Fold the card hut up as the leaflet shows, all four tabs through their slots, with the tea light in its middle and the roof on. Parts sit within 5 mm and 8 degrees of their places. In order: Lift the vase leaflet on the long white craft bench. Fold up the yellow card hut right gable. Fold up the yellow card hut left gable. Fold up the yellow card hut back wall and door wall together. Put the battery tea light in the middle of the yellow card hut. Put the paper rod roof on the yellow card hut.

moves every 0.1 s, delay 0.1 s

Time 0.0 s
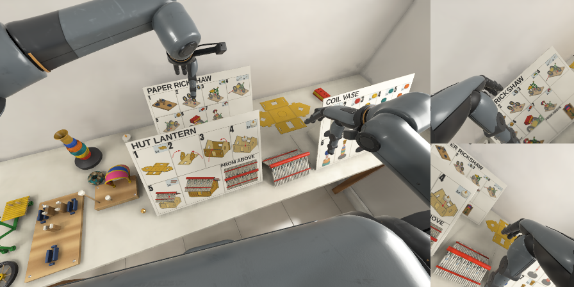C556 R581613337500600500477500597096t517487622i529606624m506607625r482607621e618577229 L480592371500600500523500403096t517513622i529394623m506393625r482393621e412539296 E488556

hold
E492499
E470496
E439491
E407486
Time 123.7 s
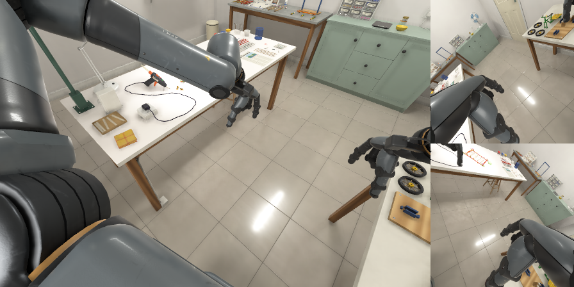C549 R590594311496598480522520595062t517494624i528599625m506544575r487540567e609499222 L521594363490599491424486436061t517506623i528401625m506456575r487460567e430507322 E529549

B531501512
B523501510
B516501506
B509501503
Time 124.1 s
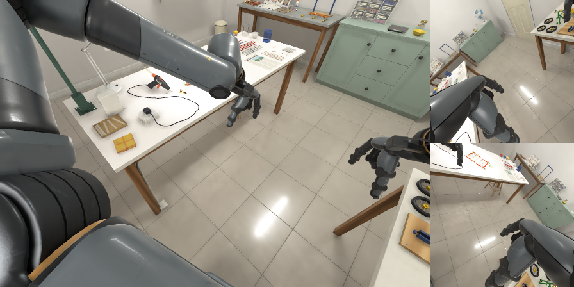C549 R590594311496598480522520595062t517494624i528599625m506544575r487540567e609499220 L521594363489599491424486436061t517506623i528401625m506456575r487460567e430507321 E529549

B503501501
B500501497
B501501492
B502501486
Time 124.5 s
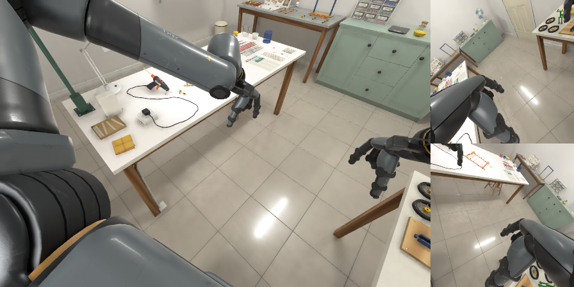C548 R590594311496598480522520595062t517494624i528599625m506544575r487540567e609499220 L522594363490599491424486436061t517506623i528401625m506456575r487460567e430507322 E529549

B502501479
B503501473
L501499499 B503501467
B504501461
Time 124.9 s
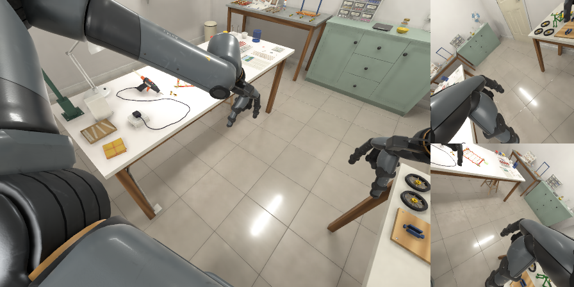C549 R590594311496598480522520595062t517494624i528599625m506544575r487540567e609499218 L521594363490599491424486436061t517506623i528401625m506456575r487460567e431507322 E529549

B505500456
L501500500 B505500451
R501500500 B505500446
B506500442
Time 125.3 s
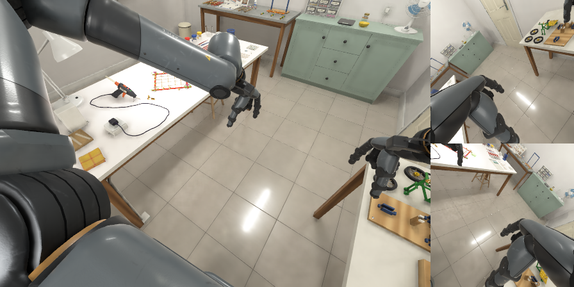C548 R590594311496598480522520595062t517494624i528599625m506544575r487540567e609499217 L522594363490599491424486436061t517506623i528401625m506456575r487460567e432507323 E529549

B507500438
B508500432
L501500499 B508500428
R501500500 B508500425
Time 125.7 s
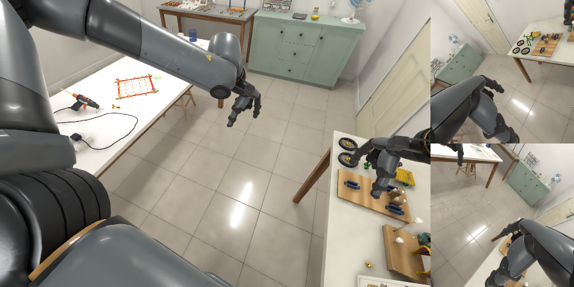C548 R591594311496598480522520595062t517494624i528599625m506544575r487540567e609499217 L522594363490599491424486436061t517506623i528401625m506456575r487460567e433507324 E529549

B508500422
B508500419
B509500417
R500500499 B509500415
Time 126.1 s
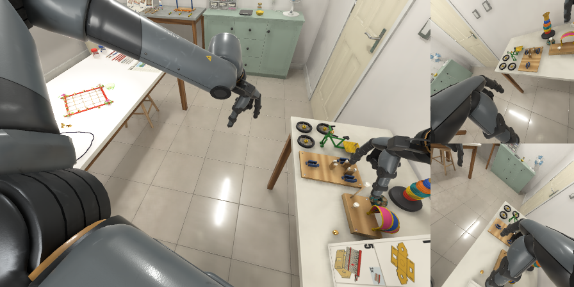C548 R591594311496598480522520595062t517494624i528599625m506544575r487540567e609499216 L522594363490599491424486436061t517506623i528401625m506456575r487460567e434507324 E529549

B510500412
B510500411
B510500410
B509500409
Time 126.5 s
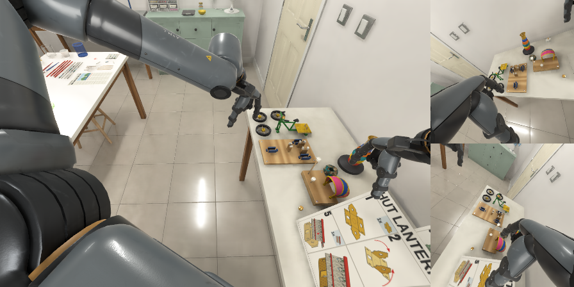C549 R591594311496598480522520595062t517494624i528599625m506544575r487540567e609499216 L522594363490599491424486436061t517506623i528401625m506456575r487460567e434507324 E529549

B509500410
B510500411
B510500412
B510500412
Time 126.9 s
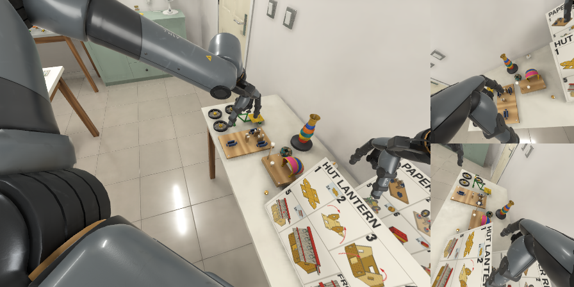C548 R591594311496598480522520595062t517494624i528599625m506544575r487540567e609499216 L522594363490599491424486436061t517506623i528401625m506456575r487460567e434507324 E529549

B509500414
B509500416
B509500418
B509500421
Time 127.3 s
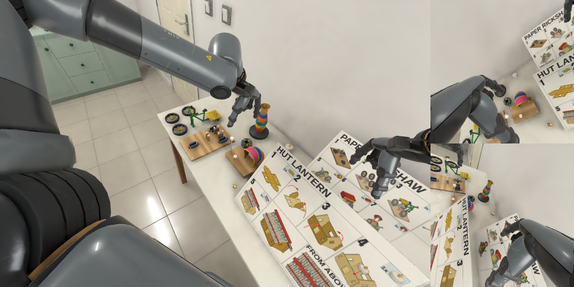C548 R591594311496598480522520595062t517494624i528599625m506544575r487540567e609499219 L522594363490599491424486436061t517506623i528401625m506456575r487460567e430507321 E529549

B508500424
B508500428
B508500432
B507500436
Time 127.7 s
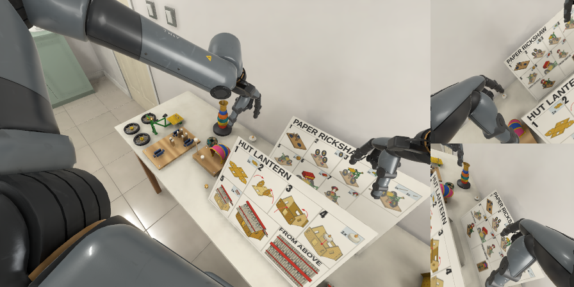C548 R591594311496598480522520595062t517494624i528599625m506544575r487540567e609499219 L522594363490599491424486436061t517506623i528401625m506456575r487460567e430507321 E529549

B507500441
B506500447
B506501451
B505501456
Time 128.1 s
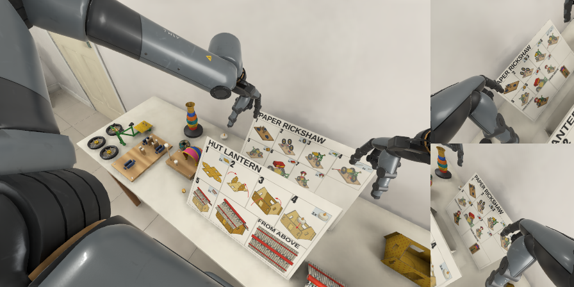C548 R591594311496598480522520595062t517494624i528599625m506544575r487540567e609499219 L522594363489599491424486436061t517506623i528401625m506456575r487460567e430507321 E529549

R499500501 L499500500 B505501462
B504501467
R499499500 L498500500 B503501473
B502501479
